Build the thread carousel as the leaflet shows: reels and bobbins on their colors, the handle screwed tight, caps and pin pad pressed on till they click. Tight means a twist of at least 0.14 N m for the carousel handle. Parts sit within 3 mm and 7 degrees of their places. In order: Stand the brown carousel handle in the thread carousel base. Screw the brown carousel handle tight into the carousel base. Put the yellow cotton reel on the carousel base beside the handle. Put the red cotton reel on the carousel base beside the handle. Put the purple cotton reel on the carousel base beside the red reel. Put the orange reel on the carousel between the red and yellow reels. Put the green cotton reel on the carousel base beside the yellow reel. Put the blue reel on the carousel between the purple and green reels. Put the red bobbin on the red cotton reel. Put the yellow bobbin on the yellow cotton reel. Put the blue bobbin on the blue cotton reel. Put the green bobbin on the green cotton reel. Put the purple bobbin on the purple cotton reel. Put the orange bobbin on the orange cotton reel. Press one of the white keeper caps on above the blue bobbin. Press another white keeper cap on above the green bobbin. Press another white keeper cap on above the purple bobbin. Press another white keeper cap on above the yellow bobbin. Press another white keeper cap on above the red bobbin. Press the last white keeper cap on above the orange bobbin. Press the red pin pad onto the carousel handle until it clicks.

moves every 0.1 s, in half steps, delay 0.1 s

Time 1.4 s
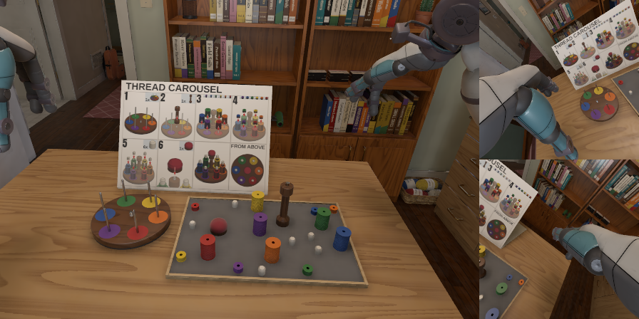C530 R577561405501600500488500599000t561608614i540647645m507565630e658585349 L421550364500600499511499401119t521513652i530370654m506370654e396584274

Rt489496498i500493503
Rt497496501m500500492
Rt500496503m500500494
Rt500496503
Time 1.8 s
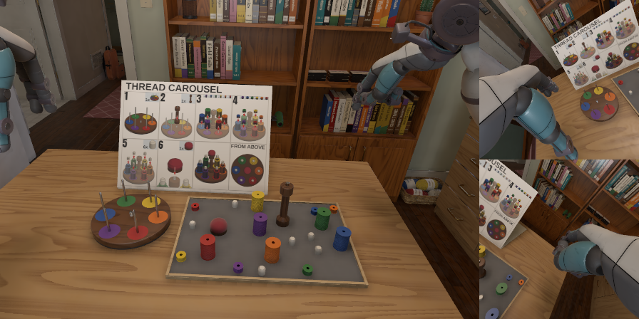C530 R577561405500600500488500599000t545599615i540636650m508550584e658585349 L421550364500600499511499401119t521513652i530370654m506370654e396584274

Rm500500497 Li501500500m501500500
Rt499499500 Li503500500m502500500
Lm503500500
Li503499500
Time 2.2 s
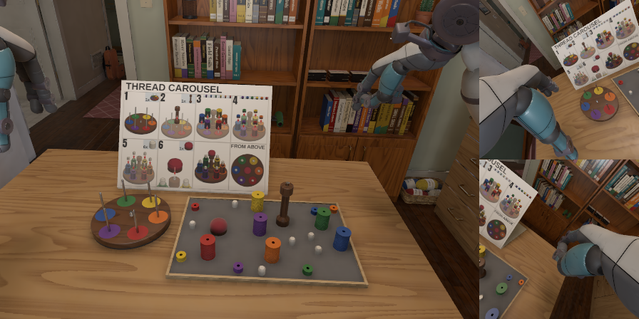C530 R578561405500600500488500599000t544596617i540636650m508550580e658585349 L421550364500600499511499401119t521514652i532371654m507370654e396584274

hold
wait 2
R500498500 L503500500i500503501
R507490501e517480497 L514504505500496500500t500497501i500506501m500504500e496490493
R517478502e535458492 L533510512500492500500t500493501i500509501m500507500e490480488
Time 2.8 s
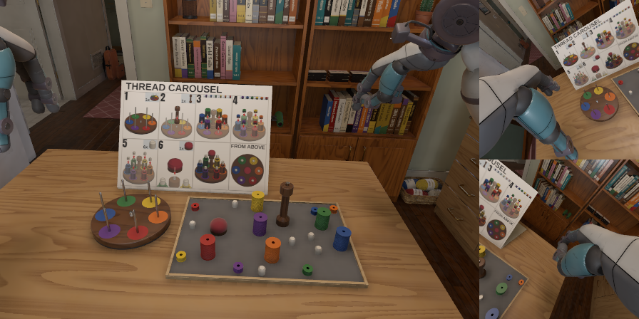C530 R577561405500600500488500599000t544596617i540636650m508550580e659584349 L421550364500600500511499401119t521514652i534371654m509370654e396583273

R530462503e552436488 L556514517500488500500t500490501i500510500m500510500e490470490
R538450503e557424483 L573518522500484500500t500489501i500510500m500511500e493466502
R543444504e560416477 L589524528503478500500t500490500i500510500m500511500e499462513
R544442506e557418474 L600530534501476499500t500489500i500510500m500511500e504458525
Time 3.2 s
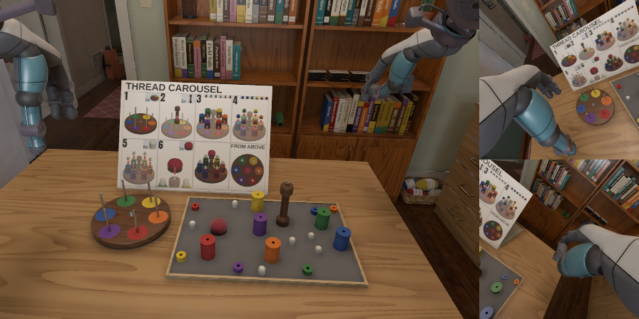C530 R583553406501600500488500599000t544596617i540636650m508550580e669569346 L433553368500600499521499402098t521502653i534385655m509382654e395576274

R540448504e549428474 L607534535501476499500t500489500i500511500m500511500e511454541
R533458503e539442476 L606532536501474499500t500489500i500511500m500511500e517454552
R524470503e529458481 L607530535501474499500t500489500i500511500m500511500e523448557
R517478502e518470487 L609532536501476499500t500490500i500511500m500511500e529442563
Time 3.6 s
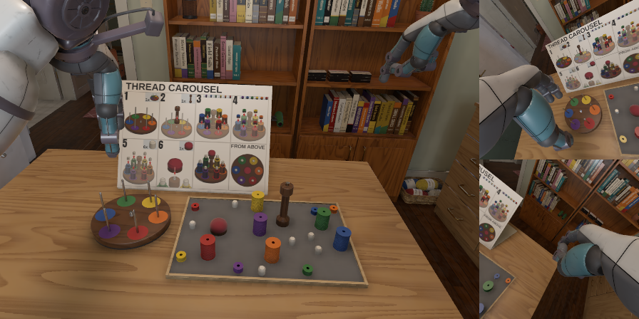C530 R591543406501600500488501599000t544596617i540636650m508550580e677556341 L455560375500600499539499408071t521489653i534398655m509396654e398566284

Re511484491 L609532536501476499500t500491500i500505500m500511500e536442570
R503496500 L607532535501474499500t500492500i500505500m500505500e543442574
L607530535500474500500t500498500m500504500e552432576
L607532535500476500500t500497500e560424576
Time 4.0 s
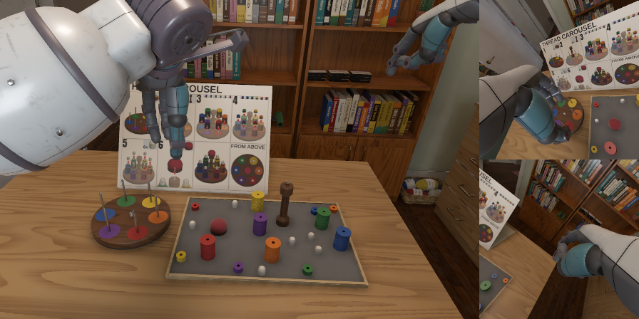C530 R592541407501600500488500599000t544596617i540636650m508550580e679554340 L477567382500600499555499417051t521478653i534407655m509407654e407554299

L607532535501476499500i500502500m500503500e568422574
L607536535501476499500t500492499i500505499m500504499e573424574
L606534536503476500500t500499500i500501500m501500500e584420571
L607536535501476501500i500499500m500498500e593416568
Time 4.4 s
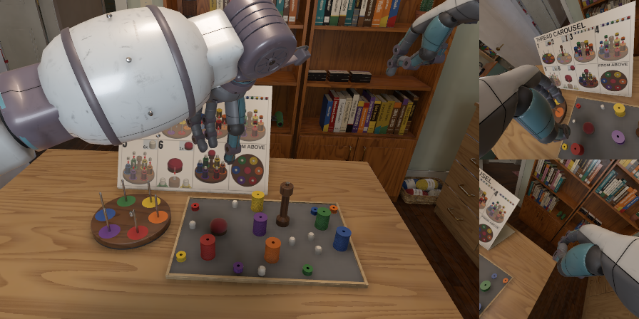C530 R592541407501600500488500599000t544596617i540636650m508550580e679554340 L499574389500600499569499428042t522474653i534411654m509411654e422538314

L606540533500476500500e604416565
L603540531500476500500m500499500e608420557
L591542528501478499500i500499500e604440550
L579542524501482499500e592460542
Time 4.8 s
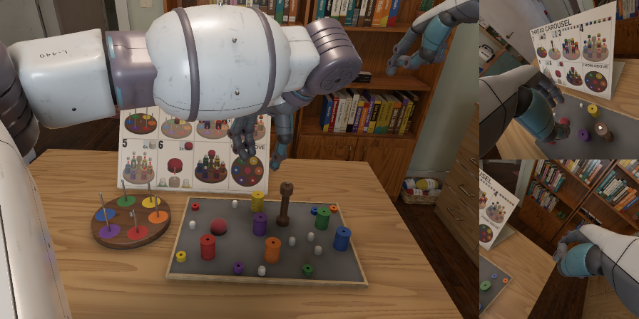C530 R592541407501600500488500599000t544596617i540636650m508550580e679554340 L520582396499600499581500441047t521476653i534409655m509408654e444522327

L559542519501486499500e575472532
L540540513500490500500e552490524
L520534508e525506515
L506528503e504512507
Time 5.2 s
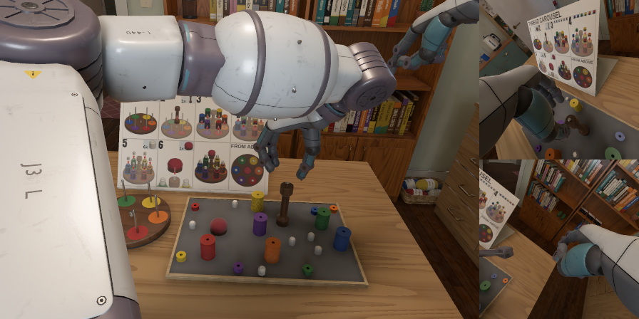C530 R592541407501600500488500599000t544596617i540636650m508550580e679554340 L531590399500600500586500449047t521476653i534408655m509408654e456519332

L499518499
hold
hold
L501498501
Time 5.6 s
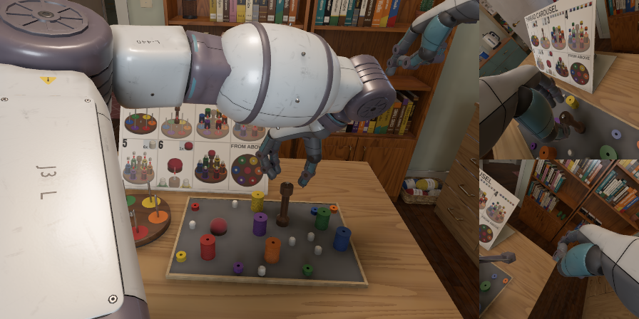C530 R592541407501600500488500599000t544596617i540636650m508550580e679554340 L531594399500600500586500449047t521476653i534408655m509408654e456521332

L501500501
L500508500
L500516500
L500524500
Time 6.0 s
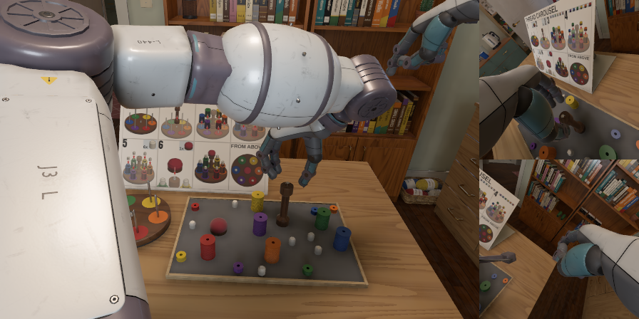C530 R592541407501600500488500599000t544596617i540636650m508550580e679554340 L532594399500600500586500449047t521476653i534408655m509408654e456521333

L503526500
L501524499
L500516500t500497500i500502500m500501500
L500510500t500494500i500505500m500505500
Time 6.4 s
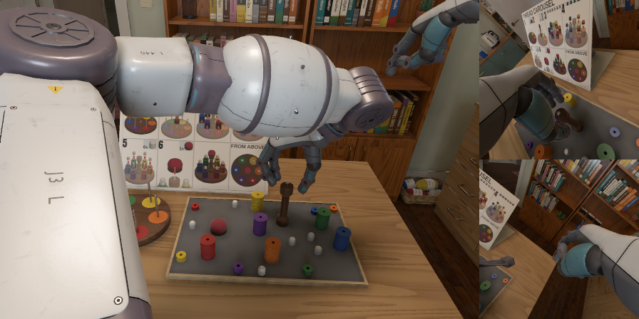C530 R592541407501600500488500599000t544596617i540636650m508550580e679554340 L532599399500600500586500449047t521476653i534408655m509408654e456524334

L500508500t500491500i500509500m500508500
Lt500489500i500510500m500510500
Lt500489500i500511500m500511500
Lt500496500i500505500m500505500
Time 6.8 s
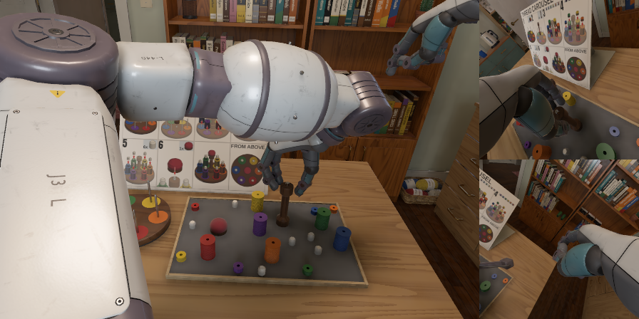C530 R592541407501600500488500599000t544596617i540636650m508550580e679554340 L532601399500600500586500449027t522465654i534418655m509417654e456525334

Lt500501500i500506500m499500500
Lt500493498i499502499m500502499
Lt501486496i499505498m500505498
Lt501485496m500506498
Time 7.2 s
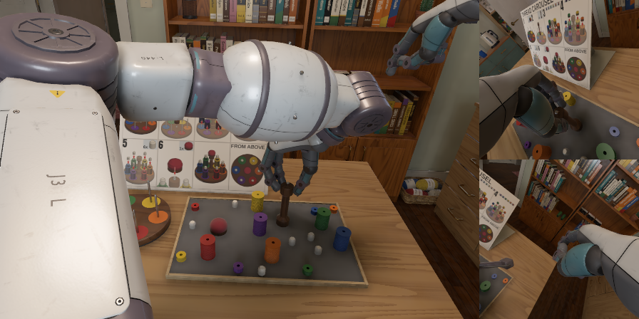C530 R592541407501600500488500599000t544596617i540636650m508550580e679554340 L532601399500600500586500449023t521464653i534422655m509420654e456525334

Lt501488497
Lt501488497i499506498m500507498
hold
hold
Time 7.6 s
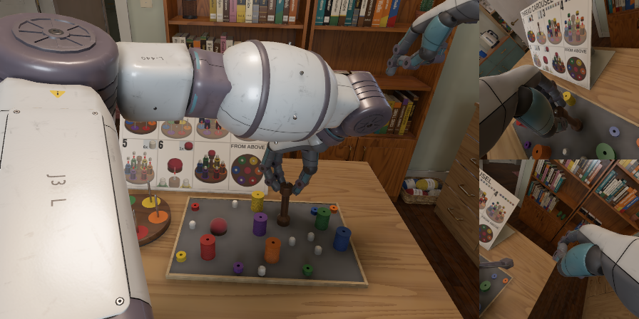C530 R592541407501600500488500599000t544596617i540636650m508550580e679554340 L532601399500600500586500449021t521462653i534422654m509420654e456525334

L500484500
R497500500 L497468500500498500500e501478493
R486504495e501490499 L487448499500496500500
R470512491503500500500e503482497 L473440499500492500500
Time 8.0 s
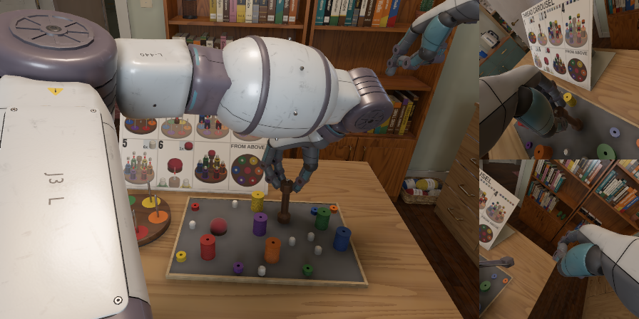C530 R592541407501600500488500599000t544596617i540636650m508550580e679554340 L531598400500600500586500450021t521462653i534422654m509420655e456523333

R450520483504500501500e494488503 L449436499500486500500t502487496i499506498
R430528478504500501500e476504516 L428440498500480500500t502486496m499507497
R411536475504500501500e463510525 L411448499500474500500i499507498
R401542471506500500500e451512531 L400456499500472500500
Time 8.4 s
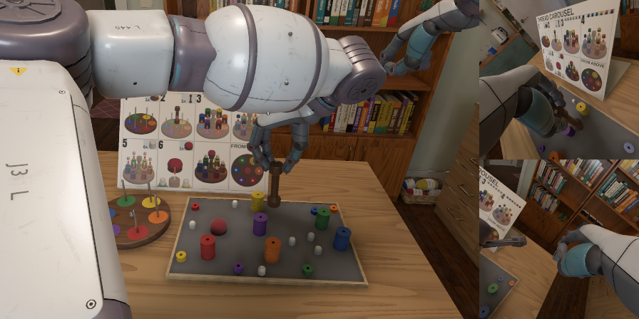C530 R581546403500600502488498599000t544596617i540636650m508550580e675553343 L520584399500600500592500460021t522462653i534422654m509420654e448516326

R397544469506500500500e449506531 L395464498500470500500t501485496i499508498m500508497
R396544468504500501500e454484526 L392470498499468501500t501484495
R398542468506500503500e450482524 L392474498499468501500t501483495e462478462
R400542466507500501500e440496529 L392480498499468501500i498508498e465472459
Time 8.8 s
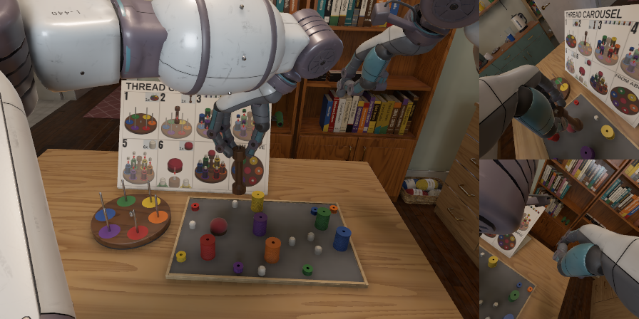C530 R562554398500600506489494599000t544596617i540636650m508550580e667552347 L501577399501600500598500478020t522462653i534422654m509421654e440515321

R398544468507500501500e428510533 L391480499500468500500e465480462
R396544468e422512534 L390484498499468501500e462500467
R394544469504498501500e419512531 L388488499499468501500e462508470
R396544468507498501500e422490525 L388490499500468503500e465510473
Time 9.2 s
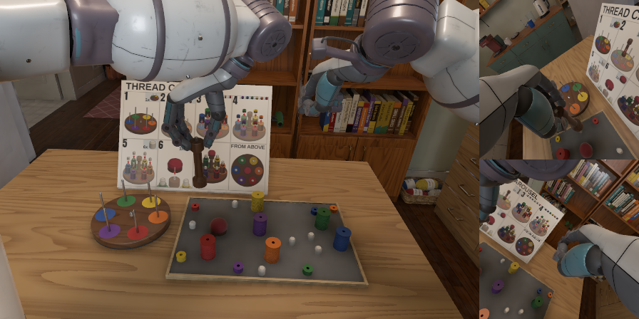C530 R539564391499599510489490599000t544596617i540636650m508550580e648553356 L476573398501600500600499503020t522462653i534422655m509421654e430512311

R397542467507500501500e424474519 L391492499501468501500e468508473
R400542466506500503500e419482520 L395494498501468501500e472504474
R398542468506500503500e410502520 L404500497500472500500e478502479
R397546469507500501500e404514517 L418508500499476501500e484504485
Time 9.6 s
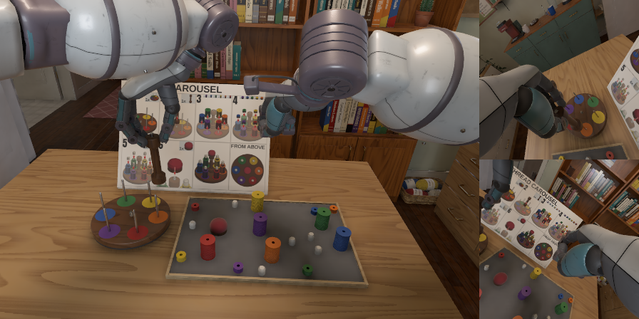C530 R518572384499599515489485598000t544596617i540636650m508550580e631550360 L454571398501600500597499526020t522462653i534422655m509421654e424514306

R397546469e400516513 L436516501499482501500e487508491
R398548468507500501500e405494507 L455522499500486503500e490510493
R401548468e408476502 L474524498e491512497
R401548468507498501500e407486497 L490520499e496508499
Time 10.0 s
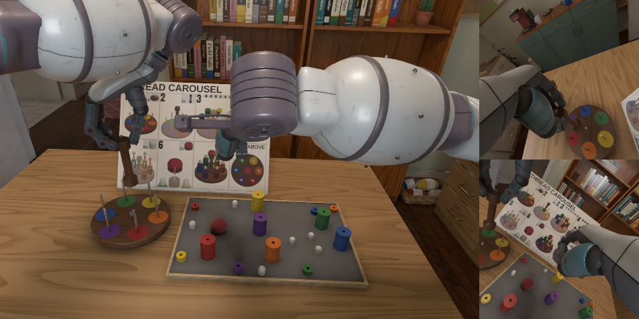C530 R497582378498598519489481598000t544596617i540636650m508550580e611549362 L441575398500600500593500538020t522462653i534422655m509421654e421516305

R401550468506498503500e402510496 L497512500500500500500
R403554469506500503500e402522493 L500506500
R411552472506500503500e411524490
R420552474506500503500e423524488 L500500500
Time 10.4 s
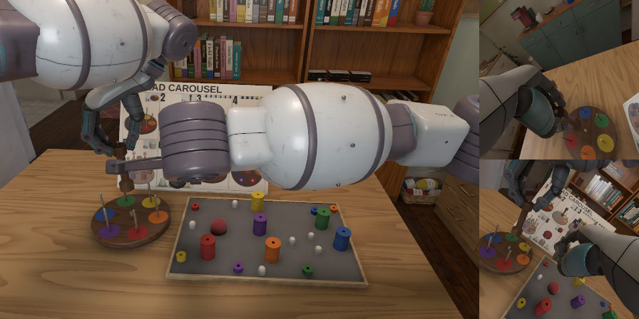C530 R477593372498597523489477597000t544596617i540636650m508550580e591552360 L441577398500600500592500538020t522462653i534422655m509421654e421516305

R437548479504500501500
R454544485504500501500
R474538492
R489528498
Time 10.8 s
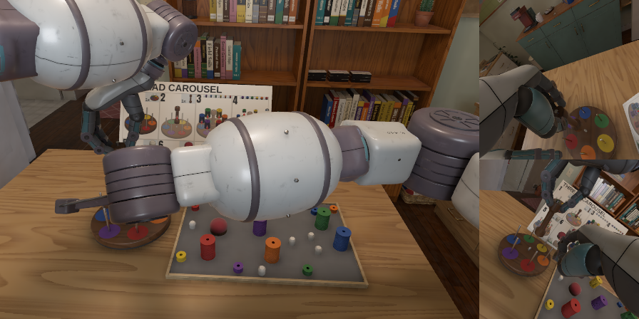C530 R464602368497597525489475596000t544596617i540636650m508550580e580557358 L440577398500600500592500538020t522462653i534422655m509421654e421516305

R497514500
hold
hold
hold
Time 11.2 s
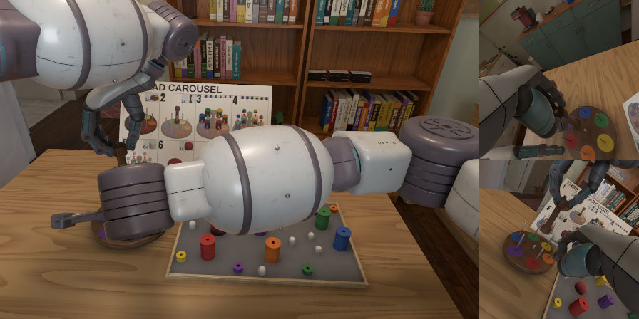C530 R464605368497597526489474596000t544596617i540636650m508550580e580558358 L441577398500600500592500538020t522462653i534422655m509421654e421516305

R500514500 L500508500
R500528500 L499516501
R500544503e500516500 L497526500
R500552503 L497532500
R501558501 L497534500
